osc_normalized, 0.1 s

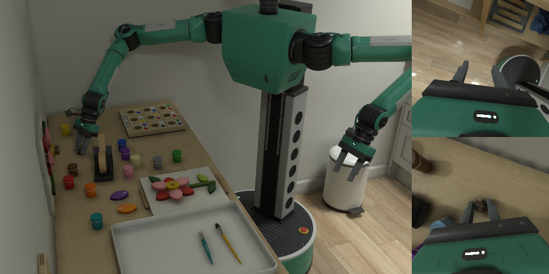R 699 -439 17, 43 1 -90, 1 -100 0, 31. L 295 512 123, 39 -14 -91, -34 -94 0, 56. Base. Camera 1549 1015 936, -66 -59 -47, -67 74 1

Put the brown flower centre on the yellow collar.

[0.001, -0.002, 0.056, 0.000, 0.000, 0.000, 0.99, 0.000, 0.000, 0.000, 0.000, 0.000, 0.000, -0.01, 0.000, 0.000, 0.000]
